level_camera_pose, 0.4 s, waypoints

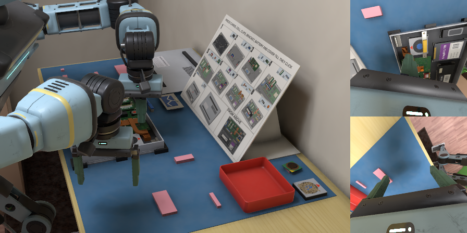R -141 639 836, 1 100 0, -100 1 4, 108. L -86 651 1123, 0 100 0, -100 0 4, 0. Base. Camera 734, 0 50 87, 100 -1 0
R465660459501600500400501504108 L478663531500600500400500504000 B500500500

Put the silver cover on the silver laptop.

L478663530500600500400500504000 B502505488
